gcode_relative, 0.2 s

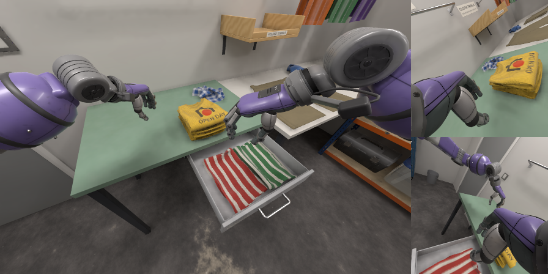R 429 -97 1008, 3 8 -100, 34 94 9, 41, tips 15 19 124, 21 75 125, 4 75 125, -13 76 121. L 601 203 967, 20 -4 -98, -96 20 -21, 42, tips 15 -18 124, 21 -75 125, 4 -75 125, -13 -76 122. Base. Head 0 45. Camera 186 0 1251, 71 0 -71, 0 -100 0

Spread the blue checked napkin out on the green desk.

T1 G91 G1 X0.0 Y0.0 Z0.0 A0.0 B0.0 C0.0 S41.0
T2 G91 G1 X0.0 Y0.0 Z0.0 A0.0 B0.0 C0.0 S41.5
M100 (base) -0.5 27.9 -1.3
